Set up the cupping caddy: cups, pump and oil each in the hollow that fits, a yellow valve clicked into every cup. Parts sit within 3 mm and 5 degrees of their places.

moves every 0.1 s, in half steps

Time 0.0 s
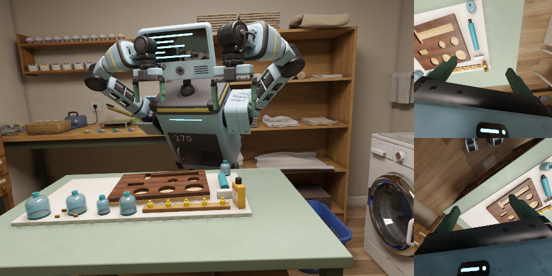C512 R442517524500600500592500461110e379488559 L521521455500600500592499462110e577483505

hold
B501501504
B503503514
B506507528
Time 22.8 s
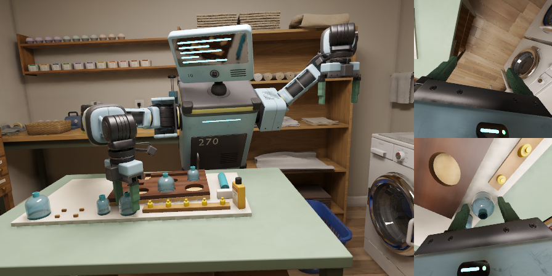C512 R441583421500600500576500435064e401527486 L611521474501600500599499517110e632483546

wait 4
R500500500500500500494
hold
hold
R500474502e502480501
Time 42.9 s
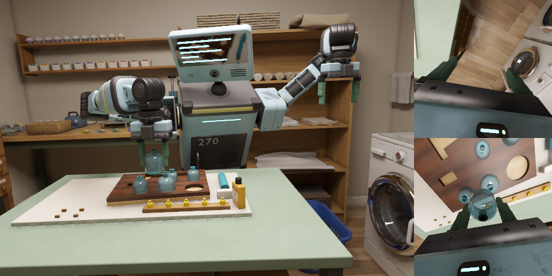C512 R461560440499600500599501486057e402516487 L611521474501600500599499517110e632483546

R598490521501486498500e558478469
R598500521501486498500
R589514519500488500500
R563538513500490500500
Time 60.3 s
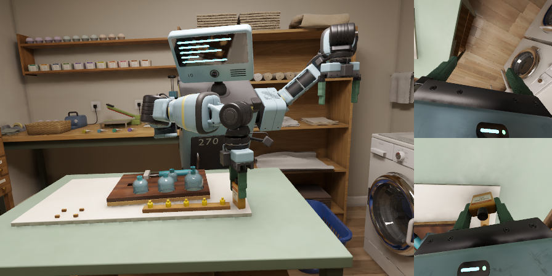C512 R518578423500600500525500403050e458521471 L611521474501600500599499517110e632483546

R500472500
R500444500
R499418502
R491410506500496500500
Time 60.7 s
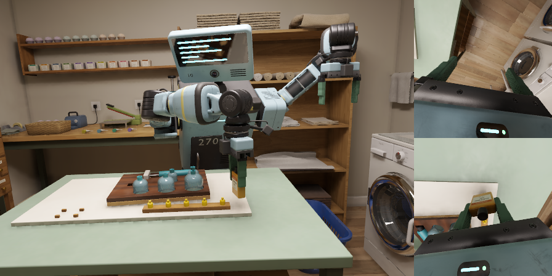C512 R517568423500600500525500403050e458517472 L611521474501600500599499517110e632483546

R470418514500482500500
R448442521500470500500
R433468527500462500500e419474508
R425490531502462500500
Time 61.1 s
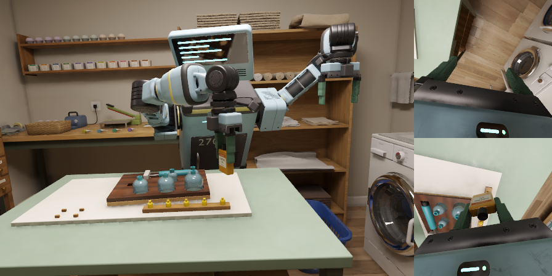C512 R508555428500600499544499410050e447509474 L611521474501600500599499517110e632483546

R422500534502462500500
R421500532500462500500
R421500532500462502500
R422500534500462502500
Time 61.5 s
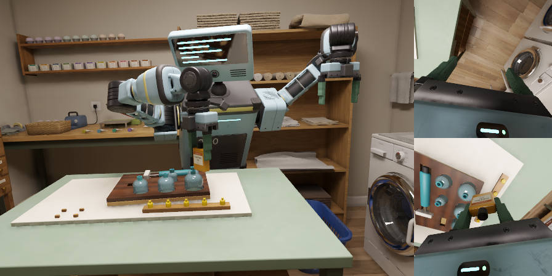C512 R490555435500600500568500427050e427510477 L611521474501600500599500517110e632483546

R422500534500462500500
R421500532502462500500e421508532
R421502532502462501500e428506535
R422502534500462502500
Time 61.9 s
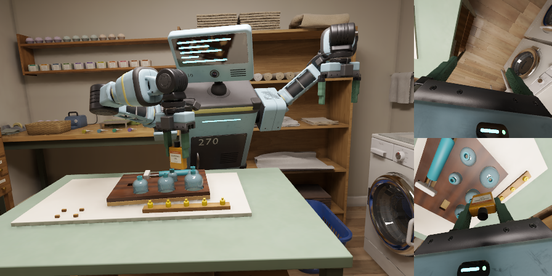C512 R473555442500600500586500449050e410512484 L611521474501600500599500517110e632483546

R424500534500462500500
R421500532500462500500
R421500532500462502500
R423502532500462502500
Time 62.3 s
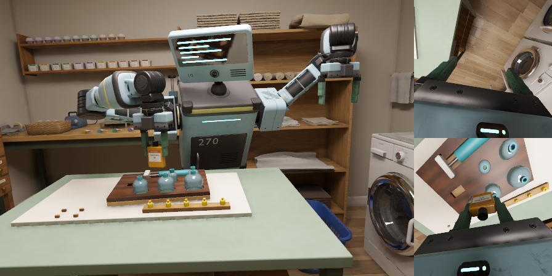C512 R456555450500600499597500477050e395516493 L611521474501600500599500517110e632483546

R424506534502462500500
R427514531502464500500
R442530525500470500500e458522546
R461544516500480500500
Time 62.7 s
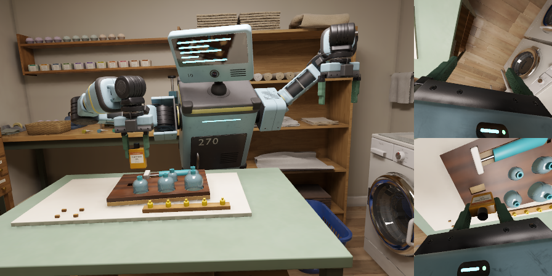C512 R441559456500600500600500503050e384522504 L611521474501600500599499517110e632483546

R477544508500490502500
R491538504
R498530500
R500522500
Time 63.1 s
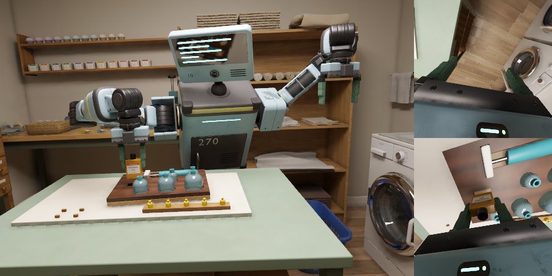C512 R438567458500600500600500508050e381525507 L611521474501600500599499517110e632483546

R500514500
R500506500
R500502500
R500502500
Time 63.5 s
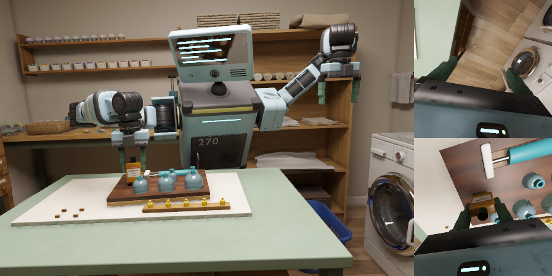C512 R438569458500600500600500507050e381526507 L611521474501600500599499517110e632483546

hold
hold
hold
R502504500
R501510498502500500500
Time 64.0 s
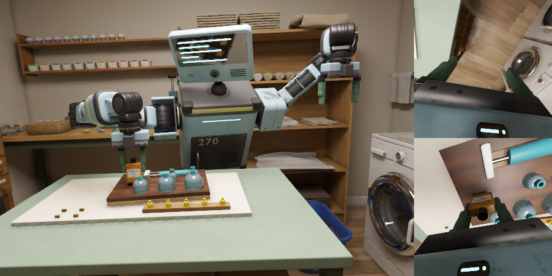C512 R438570458500600500600500507050e381526507 L611521474501600500599499517110e632483546

R501512498
R500510500
R500510500
R500512500
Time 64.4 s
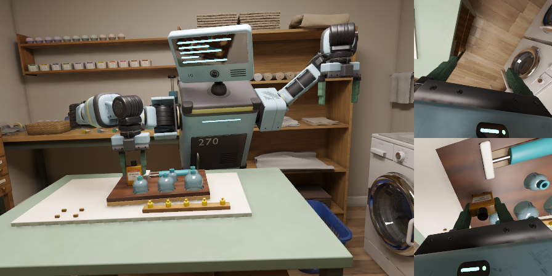C512 R438572457500600501600500507050e381527507 L611521474501600500599499517110e632483546

R500512500
R500510500
R500508500
hold
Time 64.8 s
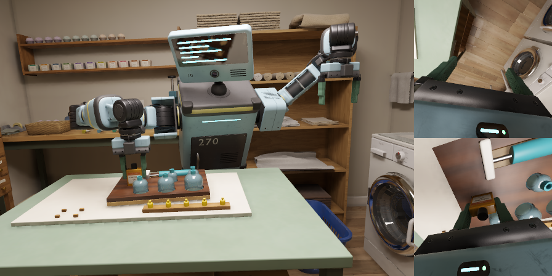C512 R438574457500600501600500507050e381528507 L611521474501600500599499517110e632483546

hold
hold
R500502500500500500512
hold
hold
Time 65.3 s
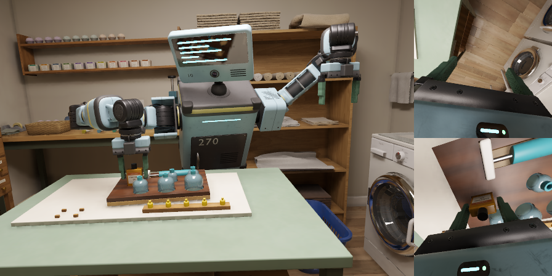C512 R438575457500600501600500507062e381528507 L611521474501600500599499517110e632483546

hold
R500488500
R500466500
R503444495e509474494
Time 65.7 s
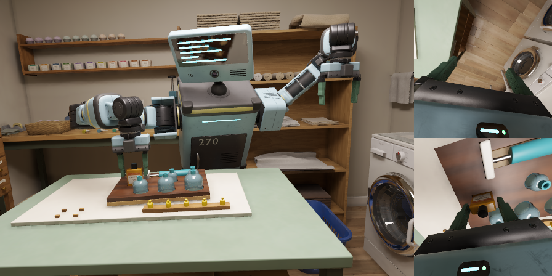C512 R438571457500600501600500507062e381527507 L611521474501600500599499517110e632483546

R509430485500500500497
R518446466500502500500
R532484440500504500486
R541516424500504500475
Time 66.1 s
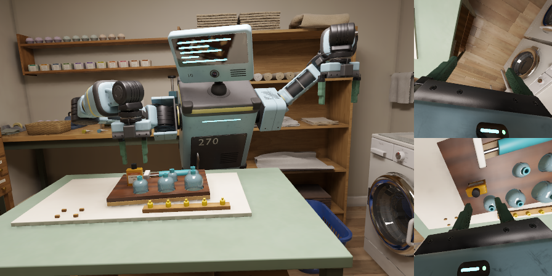C512 R442561450500600501600500506047e387521500 L611521474501600500599499517110e632483546

R542530421500506500500
R541536424498506500495
R541538424498506500500e558502450
R539536426e557500457
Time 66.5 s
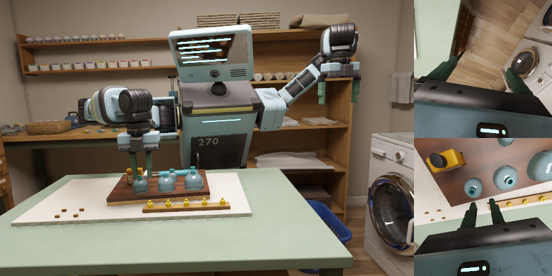C512 R451569433500600501600500502029e399522488 L611521474501600500599499517110e632483546

R533530436498504499500
R523528453
R514528472498502500500
R507524486
